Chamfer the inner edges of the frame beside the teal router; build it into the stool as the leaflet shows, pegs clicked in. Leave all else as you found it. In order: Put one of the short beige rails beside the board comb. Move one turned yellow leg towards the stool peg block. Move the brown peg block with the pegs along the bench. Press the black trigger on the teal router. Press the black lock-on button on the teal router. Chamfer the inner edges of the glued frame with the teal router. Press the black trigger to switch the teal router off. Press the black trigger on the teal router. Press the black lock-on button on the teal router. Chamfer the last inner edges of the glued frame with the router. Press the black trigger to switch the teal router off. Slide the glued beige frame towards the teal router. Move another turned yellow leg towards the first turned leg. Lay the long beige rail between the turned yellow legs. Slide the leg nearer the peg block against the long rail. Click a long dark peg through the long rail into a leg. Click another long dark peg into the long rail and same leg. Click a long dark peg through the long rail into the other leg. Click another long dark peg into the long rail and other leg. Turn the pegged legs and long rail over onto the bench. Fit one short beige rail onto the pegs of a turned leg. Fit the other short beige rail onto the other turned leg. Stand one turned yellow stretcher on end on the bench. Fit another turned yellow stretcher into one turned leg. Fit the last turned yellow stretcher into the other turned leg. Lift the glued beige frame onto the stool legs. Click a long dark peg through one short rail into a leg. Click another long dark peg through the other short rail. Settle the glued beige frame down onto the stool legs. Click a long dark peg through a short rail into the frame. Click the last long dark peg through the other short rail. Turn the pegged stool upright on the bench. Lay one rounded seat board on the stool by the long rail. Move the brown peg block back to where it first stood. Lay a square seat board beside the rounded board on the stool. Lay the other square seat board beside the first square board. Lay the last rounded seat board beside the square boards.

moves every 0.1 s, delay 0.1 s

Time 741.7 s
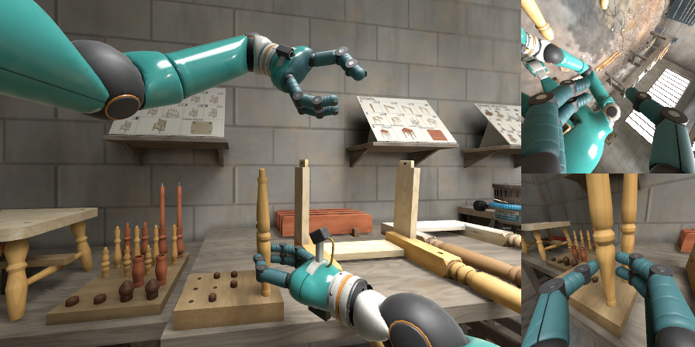C500 R508540344440499580580501561021t500479645i512517647m488517646e581553235 L535465326565557450566425500048t500533645i512468646m488468646e450469311 E505500

Ri500493498
hold
hold
R500497500
R500494500
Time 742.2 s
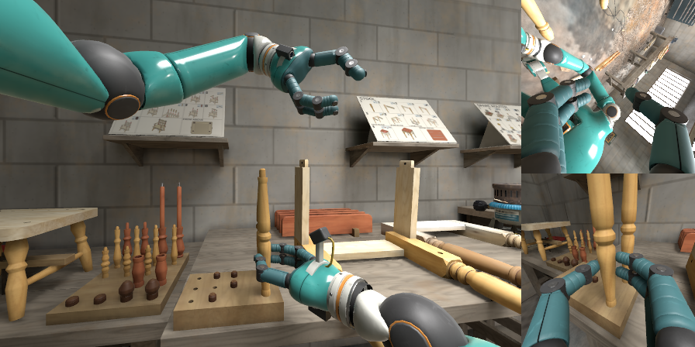C500 R508540344440499580580501561020t500480645i512517647m488517647e581553235 L535465326565557450566425500048t500533645i512468646m488468646e450469311 E505500

R500492500
R500490500
R500488500e499500503
R500486500e499500503
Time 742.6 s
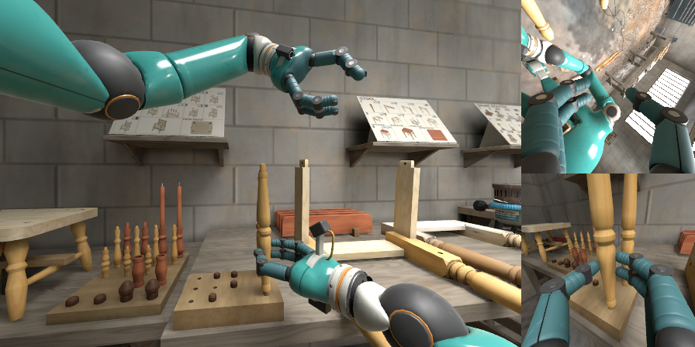C500 R508537344439499580580501561020t500480645i512517647m488517647e580553235 L535465326565557450566425500048t500533645i512468646m488468646e450469311 E505500

R501482501e496500503
R500479500e494500504
R500482500e494500504
R500487500e496500503
